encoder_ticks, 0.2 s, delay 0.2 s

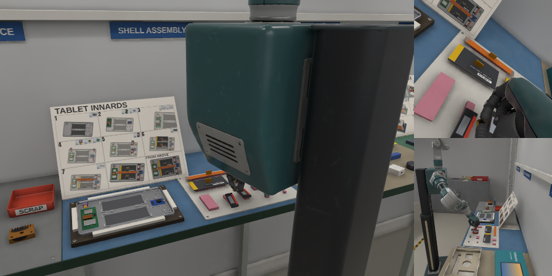R joints 58 69 -109 137 9 -77 109, 338 -213 41, -5 2 -100, 94 -33 -5, 1, tips 18 34 107, 19 56 108, 7 44 66, -10 41 59, -22 41 54. Torso joints 760. Base. Camera -290 382 530, 74 -57 -35, -61 -79 0
2706,2833,809,3601,2149,1175,3293,1,18,34,107,19,56,108,7,44,66,-10,41,59,-22,41,54,760,0,0,2048

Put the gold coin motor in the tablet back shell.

2712,2603,861,3540,2234,1022,3334,0,18,38,104,19,52,106,7,44,67,-10,41,59,-21,40,54,759,0,0,2048
